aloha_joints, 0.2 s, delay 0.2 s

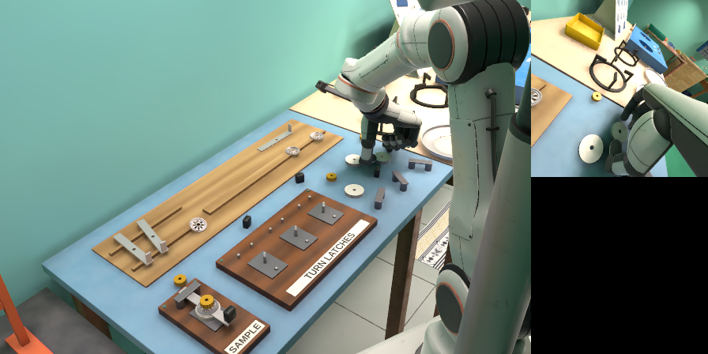R joints 12 16 110 -62 52 80, 603 -222 5, 0 0 -100, 30 -95 0, 28, tips 23 32 155, 23 101 157, 9 62 105, -14 57 94, -30 55 84. Torso joints 359. Base. Camera -288 490 736, 75 -34 -57, -44 -90 -4
[0.208, 0.286, 1.918, -1.082, 0.905, 1.390, 0.21, 0.023, 0.032, 0.155, 0.023, 0.101, 0.157, 0.009, 0.062, 0.105, -0.014, 0.057, 0.094, -0.030, 0.055, 0.084, 0.359, 0.000, 0.000, 0.000]

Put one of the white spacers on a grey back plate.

[0.209, 0.289, 1.922, -1.086, 0.900, 1.399, 0.21, 0.023, 0.032, 0.155, 0.023, 0.101, 0.157, 0.009, 0.062, 0.105, -0.014, 0.057, 0.094, -0.031, 0.056, 0.084, 0.359, 0.000, 0.000, 0.000]
